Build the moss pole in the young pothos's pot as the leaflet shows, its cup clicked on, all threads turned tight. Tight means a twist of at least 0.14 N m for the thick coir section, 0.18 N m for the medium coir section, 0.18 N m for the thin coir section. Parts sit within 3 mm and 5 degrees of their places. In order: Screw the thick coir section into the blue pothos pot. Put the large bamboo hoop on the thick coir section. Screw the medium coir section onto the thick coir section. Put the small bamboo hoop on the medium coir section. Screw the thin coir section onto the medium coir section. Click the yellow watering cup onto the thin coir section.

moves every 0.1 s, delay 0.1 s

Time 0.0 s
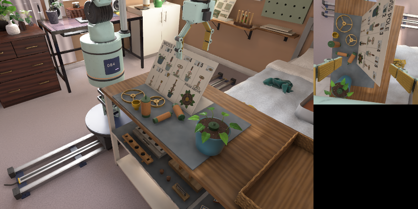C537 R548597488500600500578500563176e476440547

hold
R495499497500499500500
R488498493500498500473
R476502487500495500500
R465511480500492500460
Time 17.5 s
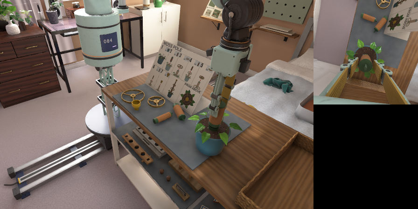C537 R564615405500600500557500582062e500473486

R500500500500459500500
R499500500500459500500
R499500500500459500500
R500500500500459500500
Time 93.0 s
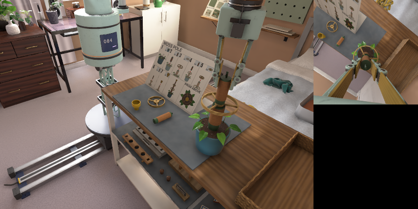C537 R564587405500600499585500448038e496458491

R501500501500541500500
R500501501500538500500
R500501500500528500500
R501502500501519500500
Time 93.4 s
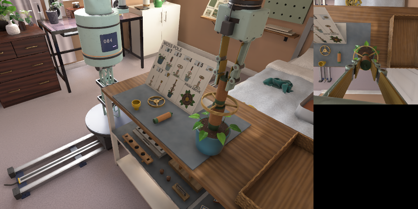C537 R564587405500600499543500410038e497458491

R501503501500516500500
R501503500500516500500
R501503500501515500500
R501503500501515500500
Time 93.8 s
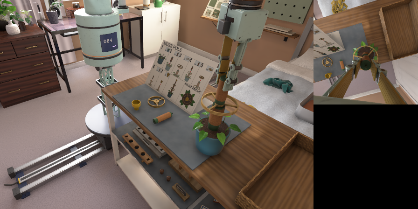C537 R564587405500600500520500402038e497459491

R501504501500515500500
R500504501500515500500
R501504500500516500500
R501504500500516499500
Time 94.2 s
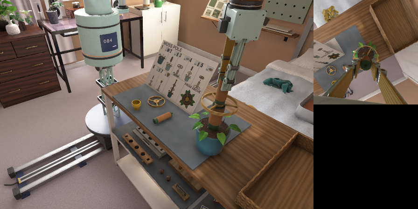C537 R564587405499600500497500400038e497459491

R501504500500515499500
R501505500500516500500
R501505500500516500500
R500505500500514500500
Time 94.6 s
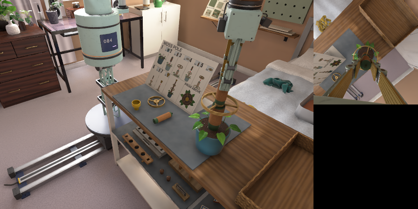C537 R564587405500600500474500403039e497459491

R500505500501509499500
hold
R500504500500501500500
hold
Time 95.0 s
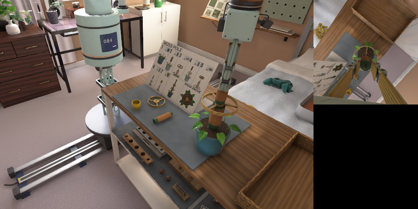C537 R564587405500600500465500406038e497459491

R500504500500500500490
hold
hold
R500500500
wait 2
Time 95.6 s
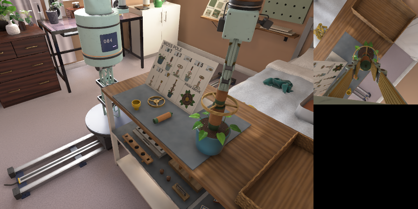C537 R564587405500600500465500406038e497458491

hold
R500500500500500500522
hold
hold
hold
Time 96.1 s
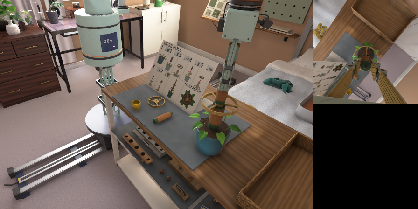C537 R564587405500600500465500406044e497458491

hold
hold
R500499500
R500493500
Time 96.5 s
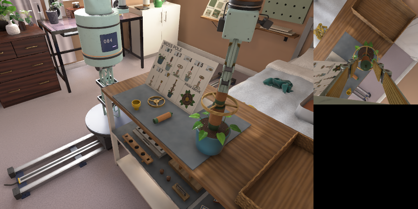C537 R564587405500600500465500406060e497458491

R499483500
R498467502500499500500
R496457505500498500511
R488459516500496501500
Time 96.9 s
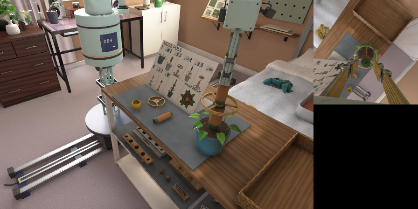C537 R564575406501600499466500406062e494451494

R479471528501495501521
R473493536501495501500
R471512538501494500512
R472526537501494501500
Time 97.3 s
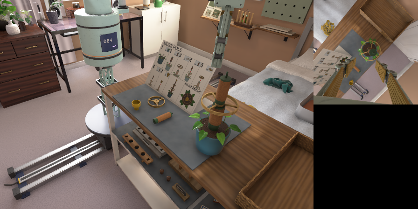C537 R553570420501600499473499404091e487433504

R473530535502494501512
R474532534502493501500
R474535533502493501513
R475535532501493501500
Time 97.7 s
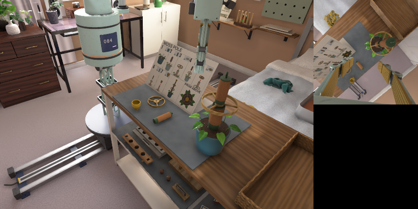C537 R542584434501600499483499401112e484427508

R476537532501493501511
R477538531501493501500
R477538531501493501500
R477538530501493501500
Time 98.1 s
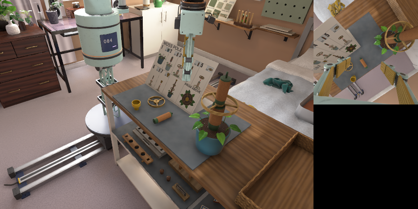C537 R532600447501600499494499400123e484426508

R478539530501493501500
R477538530501493501500
R477538530501493501500
R477538529501493500500
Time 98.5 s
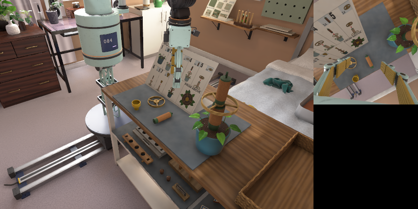C537 R523617460500600499504499400123e486430506

R478539530501493500500
R478540529501494500500
R478539529500494501500
R477539529500494501500
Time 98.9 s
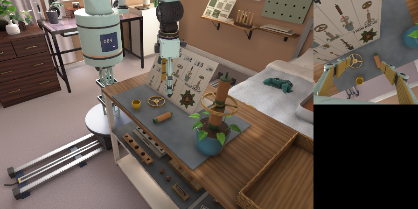C537 R514634473500600500514500401123e490437502

R479539528501495500500
R481537525501496500500
R484533520500497500500
R490523514500498500500
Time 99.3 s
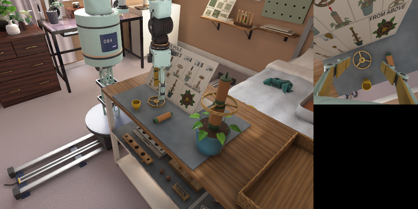C537 R506649483500600500521499402123e495448497

R495515507
R498506503501499501500
R499502501
hold
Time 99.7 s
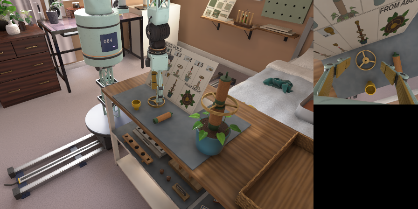C537 R504653485500600500522500402123e496452495

hold
R499508500
R499516500
R499523499
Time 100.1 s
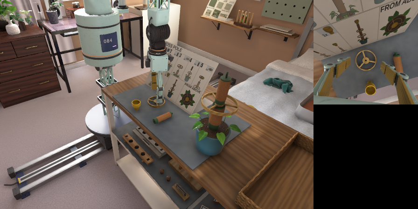C537 R504657485500600500522501402123e497455494

R500523499
R500518500
R500511500
R500504501
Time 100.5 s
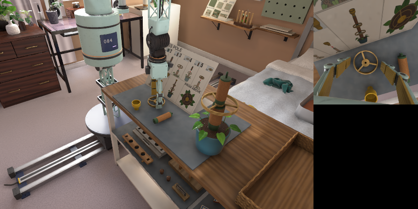C537 R504664485499600501522501402123e499462491

hold
hold
R500500500500500500467
R500500500
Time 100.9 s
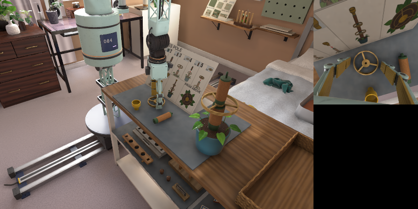C537 R504665485500600500522500402123e499463491

hold
hold
hold
hold
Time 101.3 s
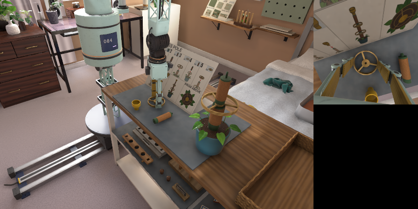C537 R504665485500600500522500402098e499462491

hold
hold
R500491500
R500480499500499500500
R503465496500497500500
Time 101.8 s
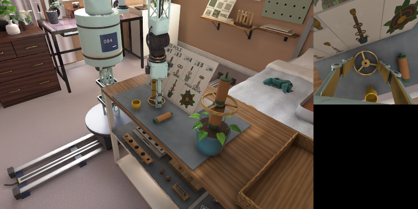C537 R504661485500600500523500403098e498459492

R507456491500494500500
R510452487501492501500
R513453482501492501500
R517455478501491501500
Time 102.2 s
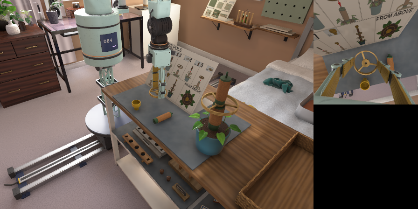C537 R508641480500600500532500405098e492442500

R519456476500490500500
R520457475500490500500
R520458473500489500500
R521459472500489500500
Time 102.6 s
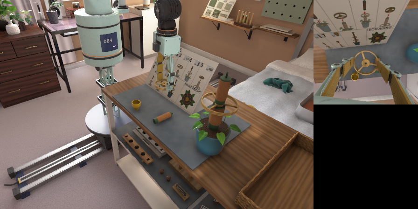C537 R516623469500600500546500411098e487430506

R522460472500489500500
R523461471500488500500
R523462470500488500500
R523463469499488499500
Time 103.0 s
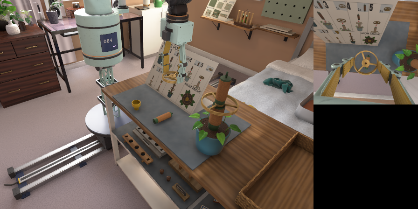C537 R525606457499600501561501421098e483425509

R523463469499488499500
R524463469499487500500
R525464469500487500500
R525465469500488500500
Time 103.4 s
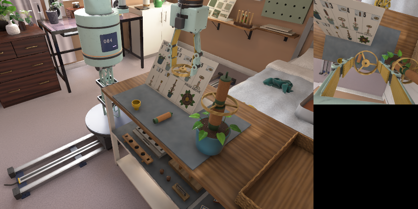C537 R535590445499600501575501433098e483424510

R524466468499488499500
R525466467499488499500
R525466467499489499500
R526467466499489499500
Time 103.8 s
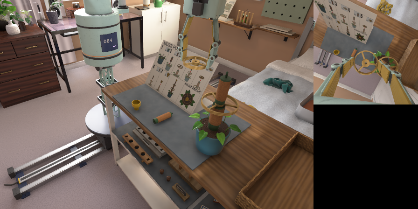C537 R545575431499600501585501447098e484427508

R527469466499489499500
R528472464499490499500
R528475463499491499500
R528487463499492499500
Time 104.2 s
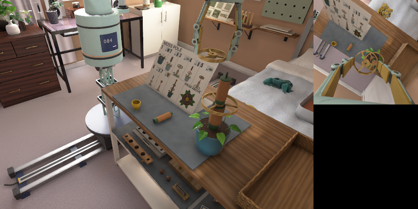C537 R556562416499600501592501461098e488436502

R527499464499493499500
R520515474499494499500
R511525486498496499500
R503523495
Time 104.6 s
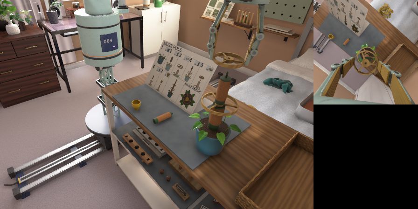C537 R564566406499600502595502469098e494451494

R501514498498499499500
R500507500
hold
hold
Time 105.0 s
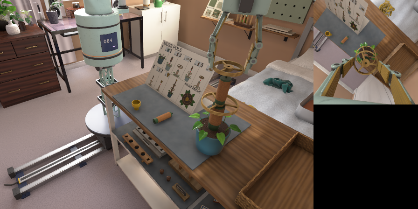C537 R564570405500600500595500470098e495451494

hold
R500502500
R500504500
R500505499
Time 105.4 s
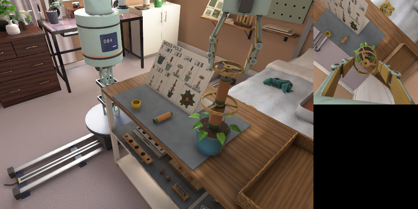C537 R564571405500600500595500470098e495452494

R500506499
R500506500
R500506500
R501505500
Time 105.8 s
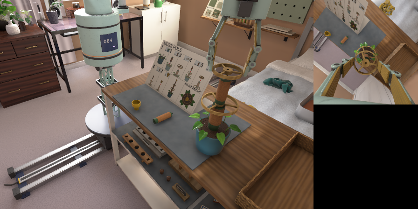C537 R564573405500600500595500469098e495453494

R500506500
R500506500
R500505500
R500505500
